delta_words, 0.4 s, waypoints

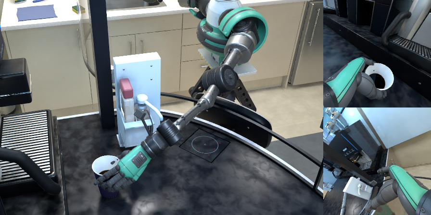R -144 443 1545, 33 36 -87, -94 18 -29, 96, tips 15 -12 123, 21 106 124, 4 106 125, -13 107 122, -28 104 102. L -154 816 822, -72 64 26, 34 -1 94, 77, tips 15 -4 125, 21 -102 126, 4 -90 125, -13 -93 122, -27 -93 107. Camera 902, 1 58 82, 100 -1 0

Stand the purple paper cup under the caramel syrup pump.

R right 0 L right 0 close 17t500489500i500504501m500504500r500501500l500499500
